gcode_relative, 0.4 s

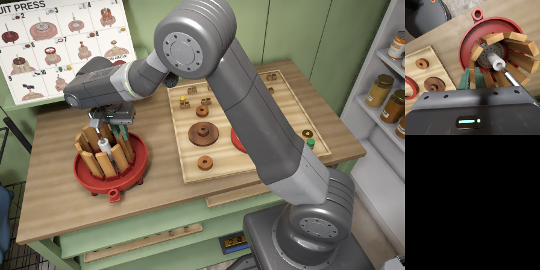R 467 409 184, 0 -1 -100, 33 94 -1, 11. Base. Camera -163 300 833, 64 -14 -75, -27 -96 -5

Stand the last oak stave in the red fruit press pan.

G91 G1 X-0.4 Y0.1 Z-9.7 A0.0 B0.0 C0.0 S0.0
